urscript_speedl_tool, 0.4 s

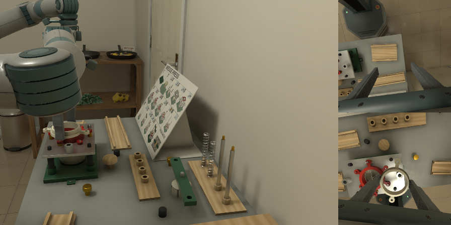R -291 363 804, 0 100 0, -3 0 -100, 87. L -391 280 1213, 1 100 0, -25 0 97, 99. Base. Camera 1326, 1 35 94, 100 -4 0

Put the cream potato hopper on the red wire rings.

speedl(in_tool([-0.022, -0.158, 0.015, -0.01, 0.01, -0.48]), a=5) # right
rq_move(101) # right
speedl(in_tool([0.000, 0.002, 0.001, 0.01, 0.00, 0.00]), a=5) # left
rq_move(58) # left
set_base([0.000, 0.000, 0.000])
